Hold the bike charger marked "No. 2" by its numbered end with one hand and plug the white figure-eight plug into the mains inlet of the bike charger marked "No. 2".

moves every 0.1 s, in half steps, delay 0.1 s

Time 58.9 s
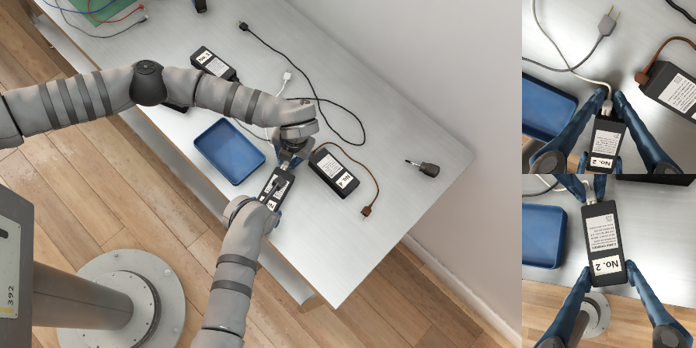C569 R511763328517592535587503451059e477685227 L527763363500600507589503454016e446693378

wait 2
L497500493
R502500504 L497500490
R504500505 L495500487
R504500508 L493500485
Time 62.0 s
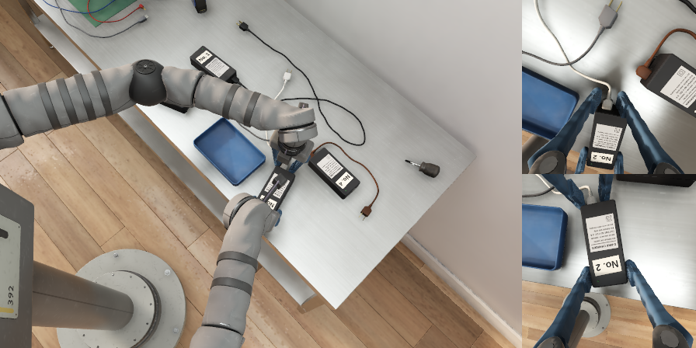C569 R511763329517592535587503451059e477685228 L526763360499600507589504454028e446693378

L505462513501500498500
R502500501501502498500 L505450518503504495500
R503500500501508498500 L502446526509510491500
R504500501501516498500 L497448532514514488500
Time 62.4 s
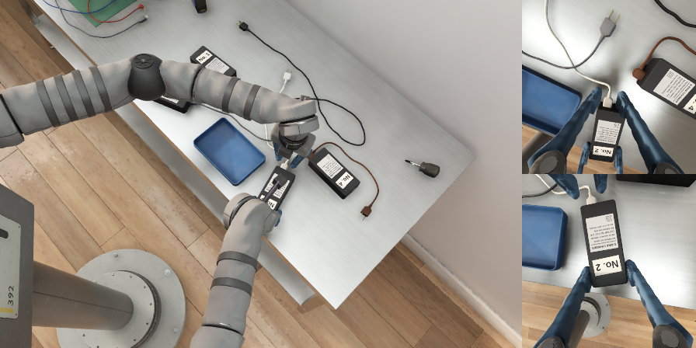C569 R511763329517592534587503451059e477685228 L527756362501600508588503453028e446690379

R504500501501526498500 L493456537518520481500
R505500503501534498500 L488460538521524478500e459474569
R505500503501540498500 L484466540525526476500e452474571
R507500505501542498500 L483466542526528474500e450472567
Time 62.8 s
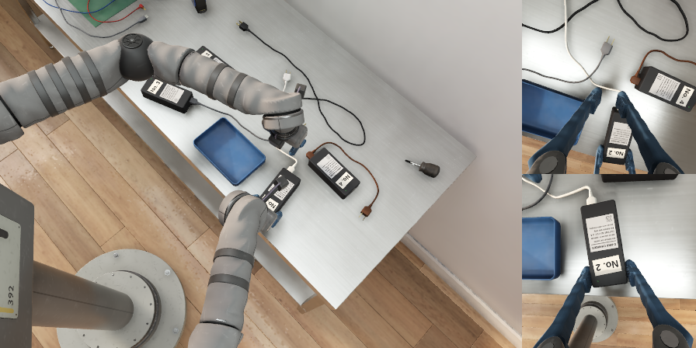C569 R512763329522592531578503437059e477684229 L525748369514597518582499442028e440686389

R508500503501544498500 L484466543526528474500e447470565
R508500503501544498500 L484466543526528474500e445472561
R506500502501546498500 L486466541525528476500
R506500502501546498500 L485466538525528476500
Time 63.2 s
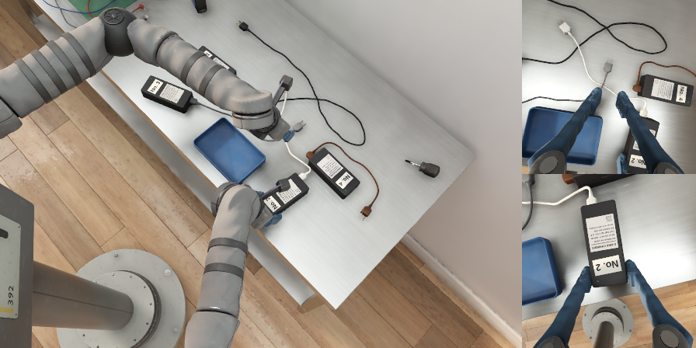C569 R513763329530592524558503419059e477684233 L522742376534589529570497429028e431680401

R506500502501546498500 L485466538525528476500
R506500502501544498500 L485466538525526476500
R506500502501544498500 L486472534521524478500
R505500503501544498500 L490476527518520481500
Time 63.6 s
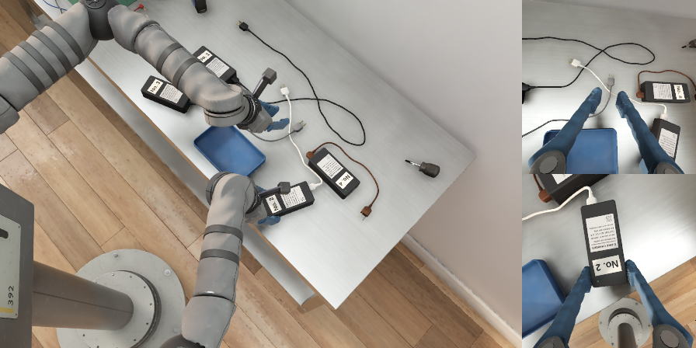C569 R514763329536592515533503406059e476683239 L520736383552578535557499418028e421679410

R506500502500546500500 L493484517511514488500
R506500502501546498500
R504500501501544498500
R504500501498542499500 L500500500501500498500
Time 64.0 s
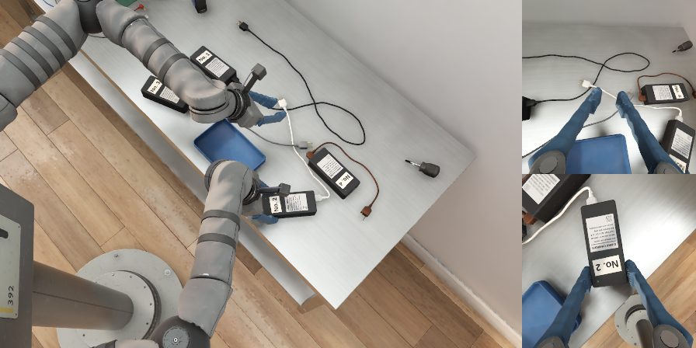C569 R515763330538592505506503400059e474683246 L519733386560572535550501413028e414679414

R503500502498538499500
R502500501500532500500
R503500500501522498500
L500500500
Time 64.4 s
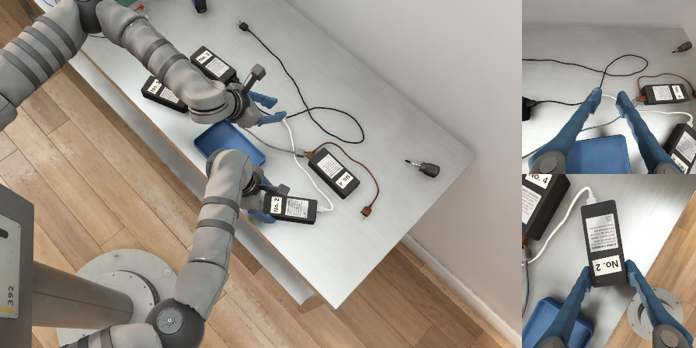C569 R516763330539592496484503401059e471683253 L519733386560572535550501413028e414679415

hold
hold
L501500498500502500503
L507506493500508500500
L518514485500516497500
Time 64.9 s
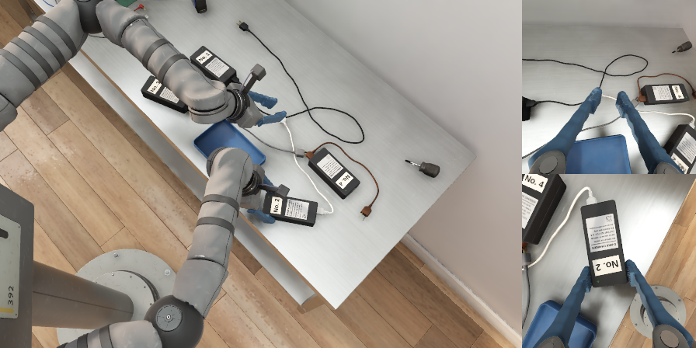C569 R516763330538592495481503402059e470683254 L519733386560572535550501413028e414679415

L528524478501526496500
L535528471500534493500
L540534464500540493500
L542536461500544493500
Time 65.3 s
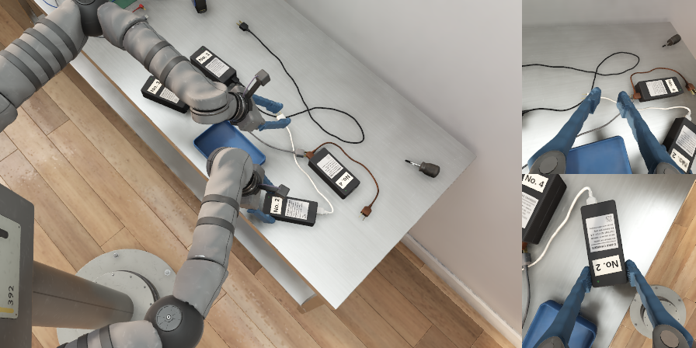C569 R516763330538592495481503402059e470683254 L523737383566570527538500408031e414682415

L543538460500546493500
L543536460500546490500
L538538463500546490500
L532540469500546490500
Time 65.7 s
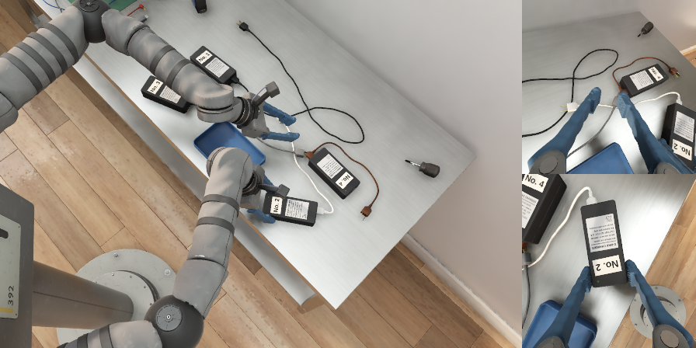C569 R516763330539592495481503402059e470683254 L530743376573567509512500401031e413687414

L525542476499546492500e496512499
L520540482499544492500
L512536489500536493500
L509528494499528494500
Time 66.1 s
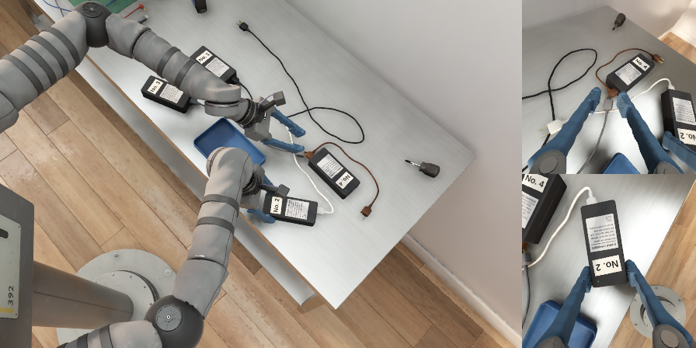C569 R516763330538592495481503402059e470683254 L535751371576564488485499401031e412690414

L504518498500518497500
hold
hold
hold
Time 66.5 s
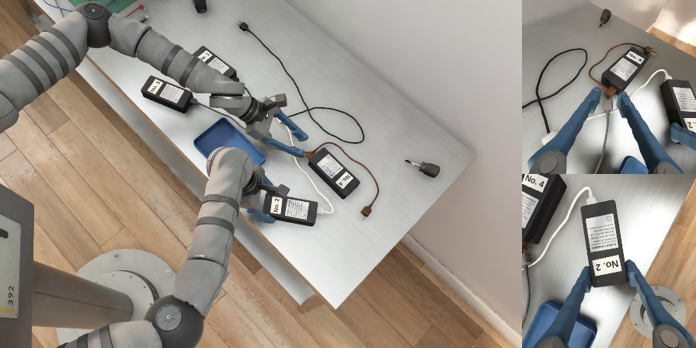C569 R516763330538592495481503402059e470683254 L536754370575562478472500404031e413690414

L500500500
hold
L501508498500498503500
L504516498501498506500
L507524497503498507500
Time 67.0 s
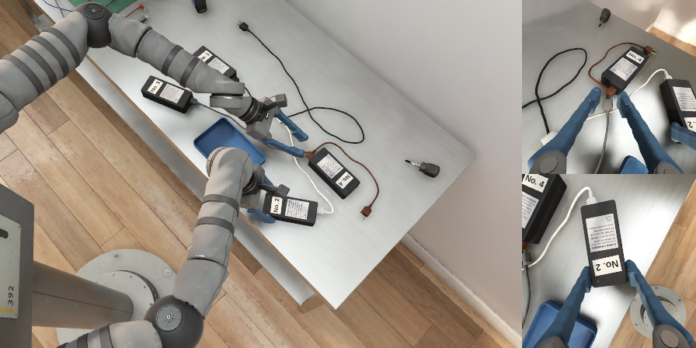C569 R516763330539592495481503402059e470683254 L537755370575563479473500404031e413690414

L510526497503498510500
L508528496503498510500
L508526496
L506522499502500504500
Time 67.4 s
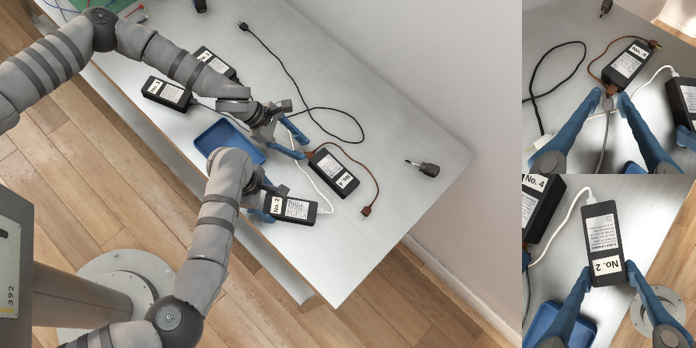C569 R516763330539592495481503402059e470683254 L538760369572567480474500404031e416691411

L504518501
L503514500
L503512500
hold
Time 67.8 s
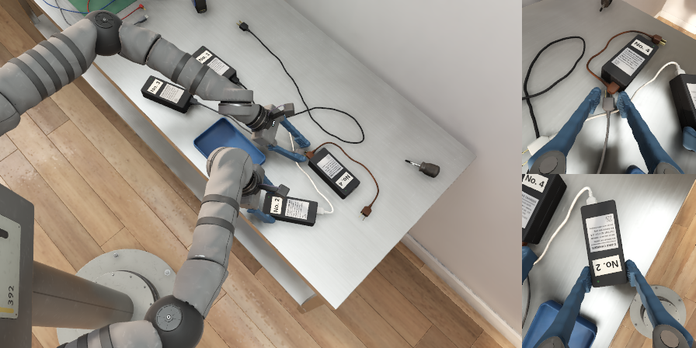C569 R516763330539592495481503402059e470683254 L539763369571568481473500404031e418692410

hold
L500500500
L500500500500500500470
hold
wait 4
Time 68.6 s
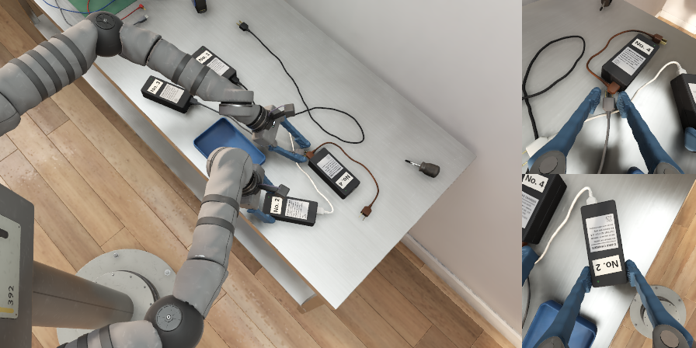C569 R516763330539592495481503402059e470683254 L539763369571568481474500404031e418693410

hold
hold
hold
L497500500
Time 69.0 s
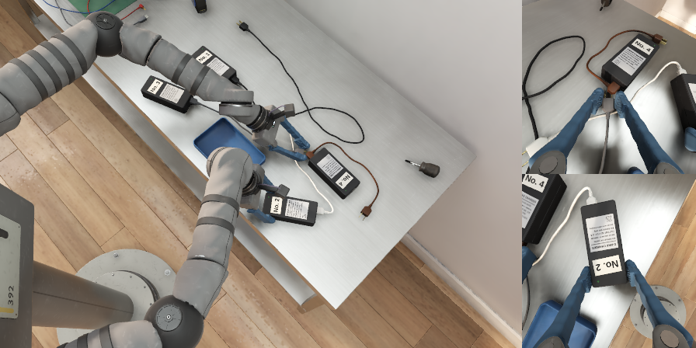C569 R516763330539592495481503402059e470683254 L539763369571568481474500404021e418693410

L492500501
L486498502
L482498505
L481492506
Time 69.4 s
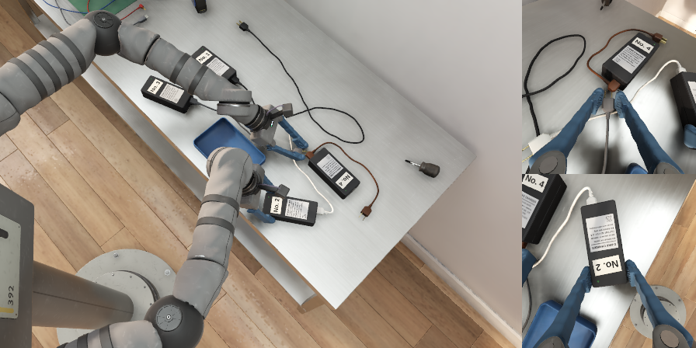C569 R516763330539592495481503402059e470683254 L537763370571568481474500404021e417693410

L483486510
L487474515500498500500
R501500498 L492468519500496500500
R502500497500504500500 L495468524500490500500
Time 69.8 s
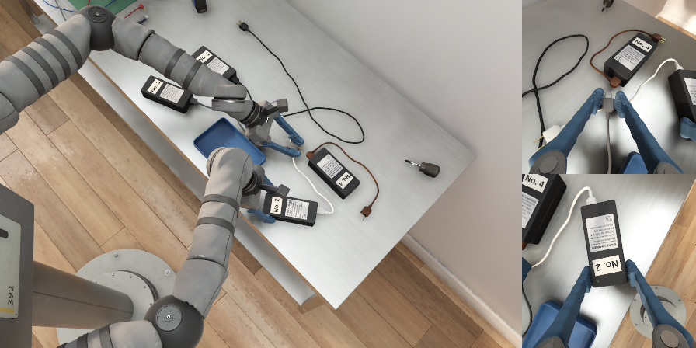C569 R516763330539592495481503402059e470683254 L535760372571568481474500403021e414691413

R503500495500506500500 L499472529499482502500e493484507
R507500493500510500500 L503480531500474500500e499492502
R509500491500512500500 L506488533502466501500
R508500489498516499500 L506496533502460501500
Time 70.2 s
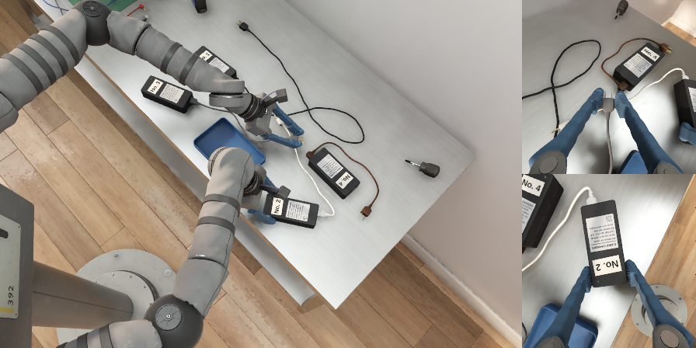C569 R517763329538592494478503403059e470683255 L535756377573568489485500401021e413689414

R508500489500518500500 L507498535500456500500
R509500487500518500500 L507498535500456500500
R511500488500518500500 L507500535501456498500
R511500488500518500500 L507500535501456498500
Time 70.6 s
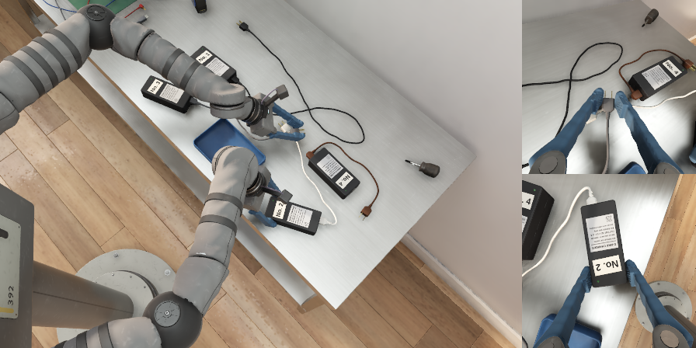C569 R518763327537592490468503405059e470684256 L536755383573568508511500401021e415691413

R511500488500518500500 L506500533501456498500
R508500489498516499500 L506500533502458501500e535492475
R507500490500514500500 L505500531502460501500e540474474
R507500490500512500500 L503500527502466501500e539464476
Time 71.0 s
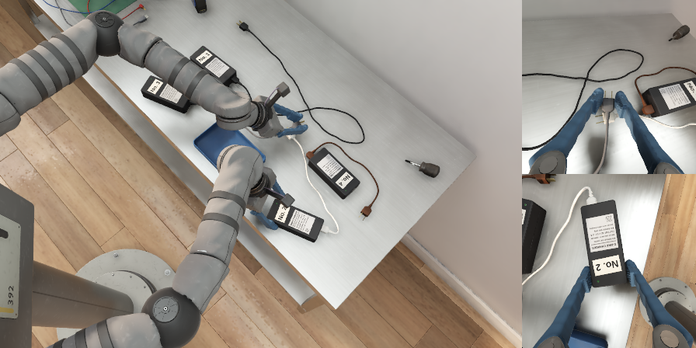C569 R520763325536592486458503409059e469684257 L537755389569568526536500407020e419692409

R507500493500512500500 L502500521500472500500e534468480
R503500495 L502498514e522478486
hold
L499500502
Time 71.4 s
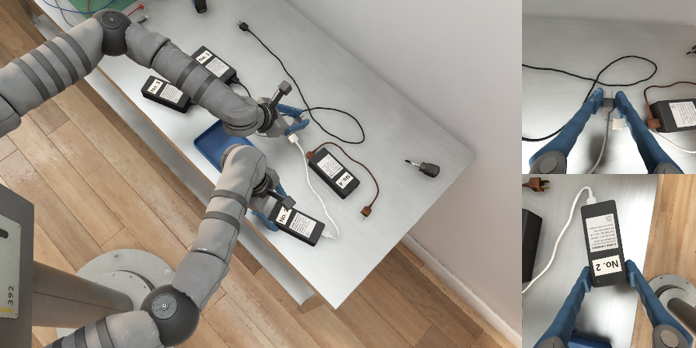C569 R521763324535592484453503412059e468684259 L537755392564568536550500413020e425687406

hold
R500500500 L500500500500500500500
L500502500
L500508503
L499516504
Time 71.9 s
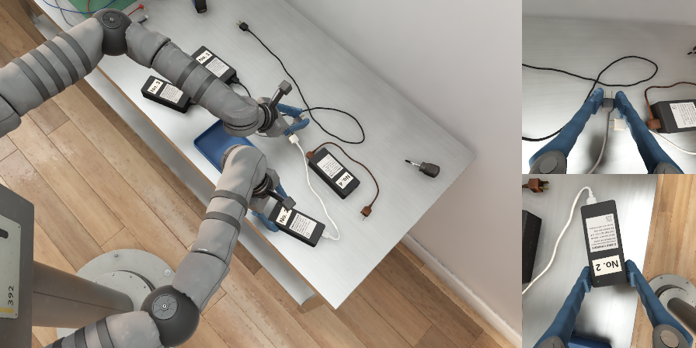C569 R521763324535592484452503412059e469684258 L537755392564568537550500413020e425686406

L501524506500502500500
L501528506
L499530504
L499526504500502500500
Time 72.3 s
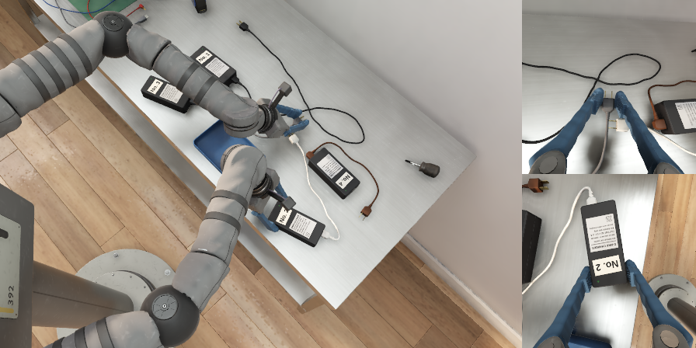C569 R521763324535592484452503412059e469684258 L537759393564568536549500413020e425688405

L500520503e502502497
L499514502
hold
hold
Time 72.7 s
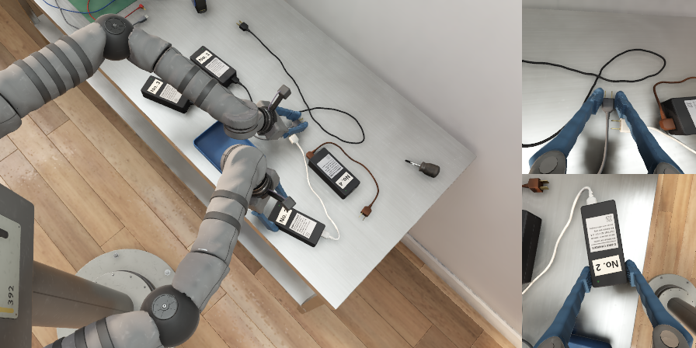C569 R521763324535592484452503412059e469684258 L537763394564568536549500413020e425689405

hold
R500500500498500499523 L500502500500500500511
hold
hold
hold
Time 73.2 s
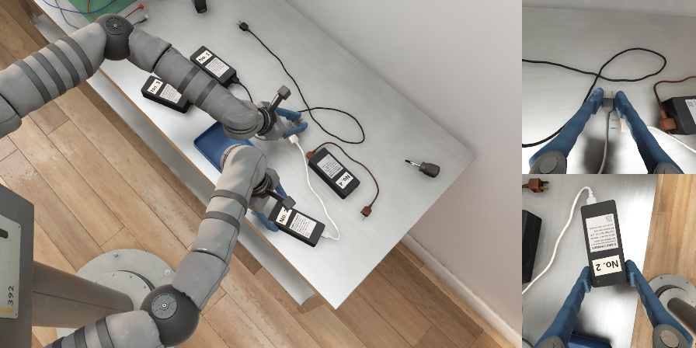C569 R521763324535592484452503412059e468684259 L537763394564568536549500413023e425690405

hold
hold
R500496500 L500498500
R500482500 L497486500
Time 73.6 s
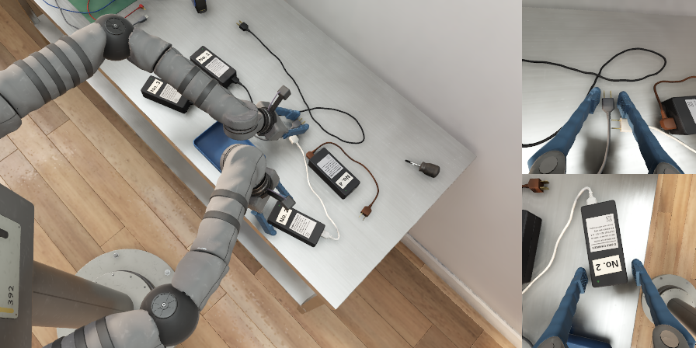C569 R521763324536592483452502412082e468684259 L537763394564568536549500413032e425690405

R500464497500498500500 L496472499
R495442487501494498500 L490454498499502502500
R490428473502490497500 L486442495499504502500
R481418457502482494500 L475430494499508502500
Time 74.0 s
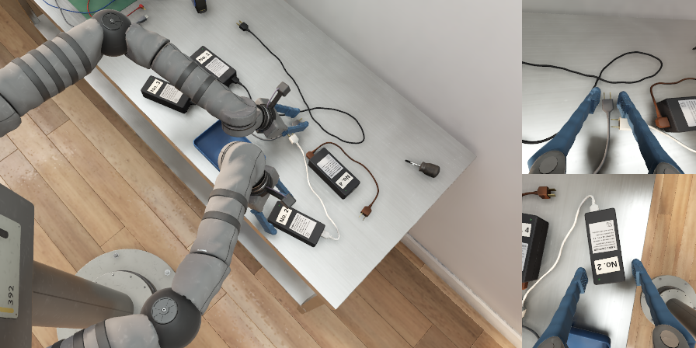C569 R520756323537592484454503411082e470680257 L536758393564568535548500412032e424687406

R474416443501476491500 L465422495499512502500
R469418429501470488500 L455420495500516503500
R465422424501470488500 L452422495500518503500e445454540
R468434431501472491500 L455432495499516502500e449460535
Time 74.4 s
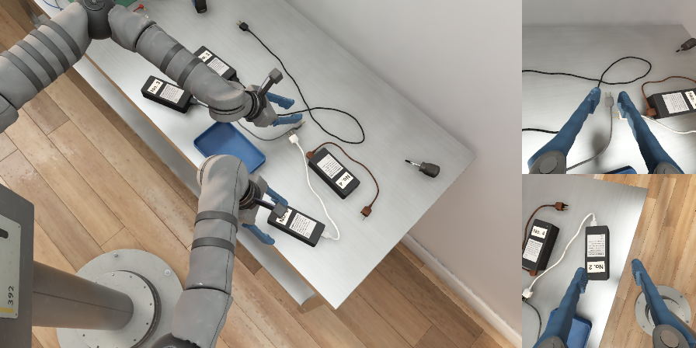C569 R516741313545589492469507405082e476668240 L530745393566569530541500409032e418681412

R473448444500478493500 L463446496499514502500
R484470467500486497500 L477468498
R492486484
hold
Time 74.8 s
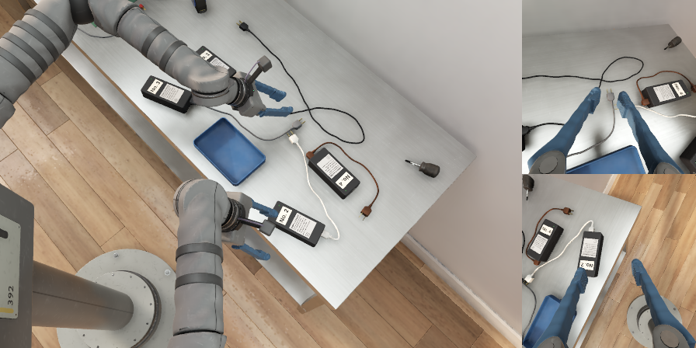C569 R512733304549587499481509402082e477661223 L524736392568569525534500406032e409675417

hold
R500500500500500500500
hold
hold
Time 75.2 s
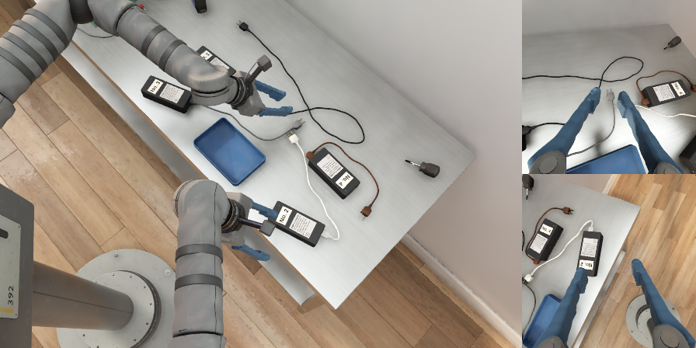C569 R512733304549587498481509402082e477660223 L524736392567569525534500406032e409675418

hold
hold
hold
hold
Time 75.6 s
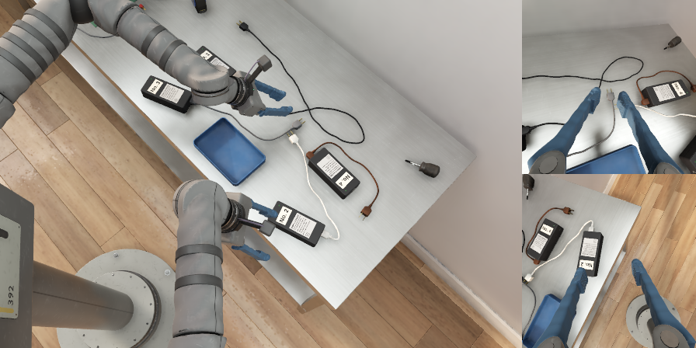C569 R512733304549587499482509402082e477660223 L524736392567570525534500406032e409675418

done
